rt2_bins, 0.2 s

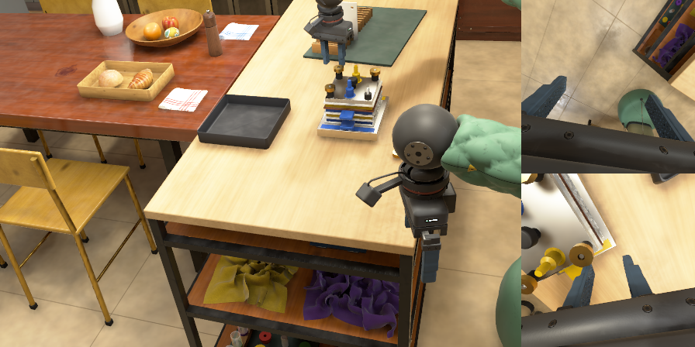R 740 -329 148, -1 0 -100, 81 -58 -1, 41. L 692 559 262, 0 0 -100, 0 -100 0, 110. Base. Camera 859 1207 927, 8 -80 -60, -99 0 -13

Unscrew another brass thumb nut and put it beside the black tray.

0 138 130 128 129 128 121 162 129 127 128 128 128 128 0 128 128 128
